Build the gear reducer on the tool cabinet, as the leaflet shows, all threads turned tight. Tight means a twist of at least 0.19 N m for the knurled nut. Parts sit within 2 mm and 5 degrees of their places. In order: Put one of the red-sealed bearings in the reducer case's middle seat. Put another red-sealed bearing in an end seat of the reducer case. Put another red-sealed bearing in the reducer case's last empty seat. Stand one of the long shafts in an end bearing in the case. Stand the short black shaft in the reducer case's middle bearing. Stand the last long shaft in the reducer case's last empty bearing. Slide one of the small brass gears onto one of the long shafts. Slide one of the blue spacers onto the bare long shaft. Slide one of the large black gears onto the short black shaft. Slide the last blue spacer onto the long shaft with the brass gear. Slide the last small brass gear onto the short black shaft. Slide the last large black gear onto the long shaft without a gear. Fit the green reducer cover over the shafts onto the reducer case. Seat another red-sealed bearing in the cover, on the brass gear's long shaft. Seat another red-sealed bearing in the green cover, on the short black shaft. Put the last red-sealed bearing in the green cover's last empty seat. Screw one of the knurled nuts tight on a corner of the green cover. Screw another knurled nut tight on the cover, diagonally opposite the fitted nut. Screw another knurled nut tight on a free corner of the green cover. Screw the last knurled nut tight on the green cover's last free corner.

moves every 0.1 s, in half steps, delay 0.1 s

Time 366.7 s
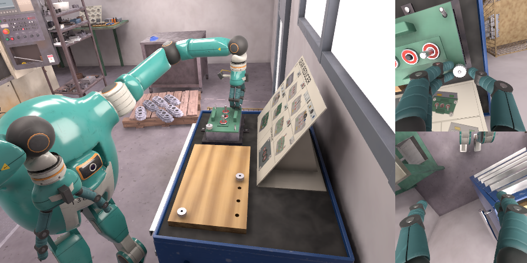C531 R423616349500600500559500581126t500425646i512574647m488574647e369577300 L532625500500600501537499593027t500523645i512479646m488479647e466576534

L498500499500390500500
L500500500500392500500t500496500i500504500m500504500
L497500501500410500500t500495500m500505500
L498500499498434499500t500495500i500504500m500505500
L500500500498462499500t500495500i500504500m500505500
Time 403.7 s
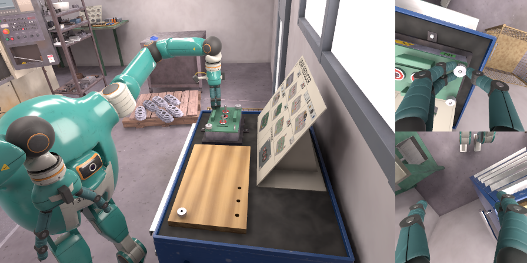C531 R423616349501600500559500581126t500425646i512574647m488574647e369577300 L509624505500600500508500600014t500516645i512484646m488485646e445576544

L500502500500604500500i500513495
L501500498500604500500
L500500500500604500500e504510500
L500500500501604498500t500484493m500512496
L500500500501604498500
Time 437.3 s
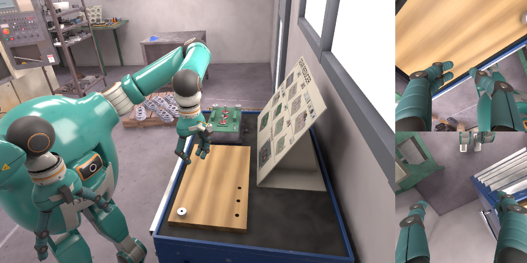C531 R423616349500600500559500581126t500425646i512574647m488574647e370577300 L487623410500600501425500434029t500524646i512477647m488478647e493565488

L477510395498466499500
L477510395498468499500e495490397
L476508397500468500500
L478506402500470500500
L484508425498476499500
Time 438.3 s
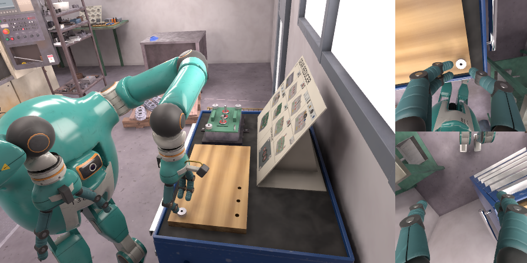C531 R423616349500600500559500581126t500425646i512574647m488574647e370577300 L478626372500600500458500409029t500524646i512478647m488478647e490564446

hold
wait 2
L499520497
L498538496
L499542497
L501532498
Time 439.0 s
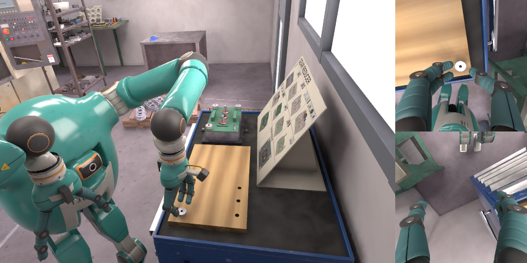C531 R423616349500600500559500581126t500425646i512574647m488574647e370577300 L478631372500600500458500409029t500524646i512478647m488478647e491566446

L500518500
hold
hold
Lt500495500i500505500m500504500
Li500506500m500505500
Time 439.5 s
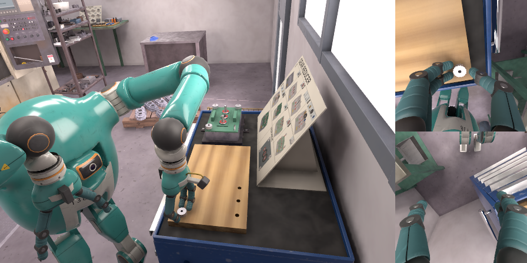C531 R423616349500600500559500581126t500425646i512574647m488574647e370577300 L478635372500600500458500409028t500524646i512478647m488478647e492568445

Lt500495500i500506500m500505500
Lt500495500i500506500m500505500
Lt500495500i500506500m500505500
Lt500499500i500501500m500505500
Lt500494498i500505498m500504499
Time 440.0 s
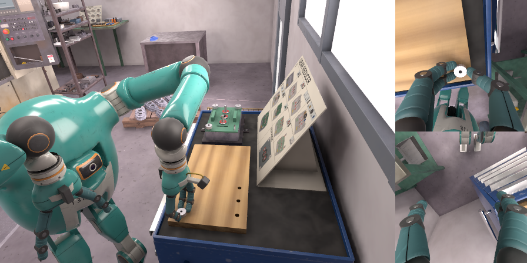C531 R423616349500600500559500581126t500425646i512574647m488574647e370577300 L478635372500600500458500409017t500518646i512484648m488484647e492568445

Lt500489495i500509496m500507497
Lt500484493i500512495m500510496
hold
Lt500485494i500512496m500511496
hold
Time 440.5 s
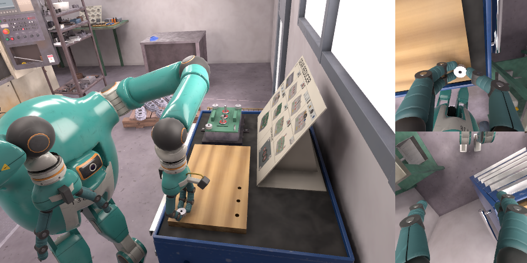C531 R423616349500600500559500581126t500425646i512574647m488574647e370577300 L478635372500600500458500409015t500517645i512485647m488484647e492568445

hold
L503482509500490500500
L510468521500476500500
L522468543500452500500e501470546
L533478564501428498500
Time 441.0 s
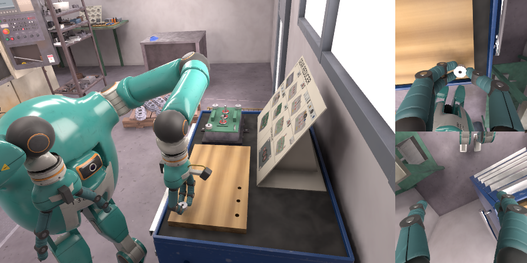C531 R423616349500600500559500581126t500425646i512574647m488574647e370577300 L480631375500600500470500405015t500517645i512485647m488485647e492566448

L540484574501414498500
L541488577500412500500
L541488577500412500500
L540486574502410501500e495486578
L540488574502410501500e492488576
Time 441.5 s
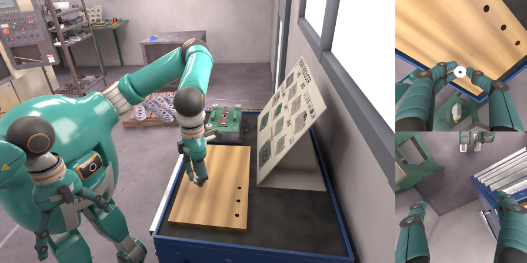C531 R423616349500600500559500581126t500425646i512574647m488574647e369577300 L491627395500600500547500412015t500517645i512485647m488485647e493561468

L539488575500410500500e490494574
L541488577500410500500e487496572
L541486577502412501500
L540486574502412501500
L540488574500410500500
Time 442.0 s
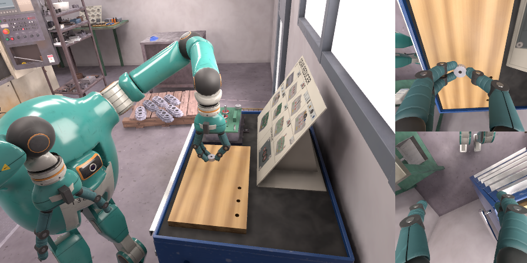C531 R423616349500600500559500581126t500425646i512574647m488574647e370577300 L502623416500600500597500477015t500517645i512485647m488485647e490559488

L541488577501410498500
L541488577502412501500
L542488575502412501500
L542488575500410500500e478508548
L540486574501410498500
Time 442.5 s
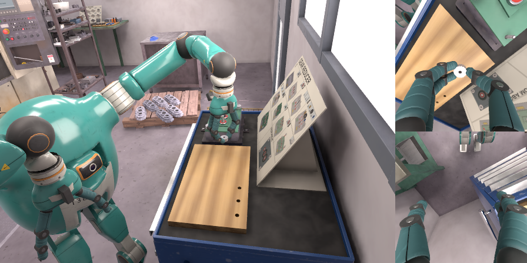C531 R423616349500600500559500581126t500425646i512574647m488574647e370577300 L514620436500600500582500557015t500517645i512485647m488485647e485563505

L540486574502412501500
L540490574502414501500
L539490568500420500500
L528490552500438500500
L518494535501458498500
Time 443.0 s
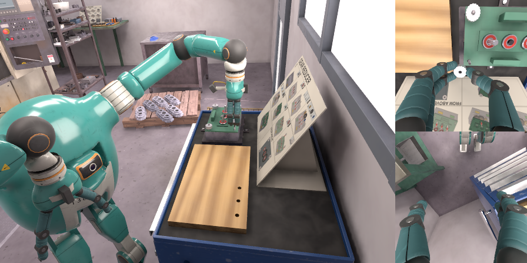C531 R423616349500600500559500581126t500425646i512574647m488574647e369577300 L524616456500600499518501598015t500517645i512485647m488485647e480567516

L510496518503478499500
hold
L501500498500500500500t500486495i500512495m500512495
L498500499
hold
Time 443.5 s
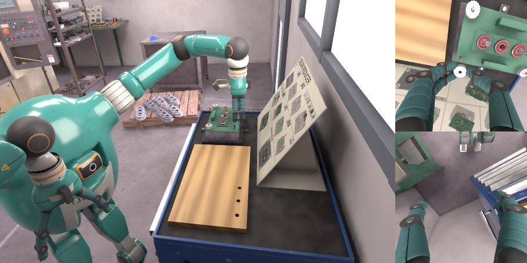C531 R423616349500600500559500581126t500425646i512574647m488574647e369577300 L526616459500600500503500600015t500517645i512485647m488485647e479568517

hold
hold
L490514501
L479526503
L483528504
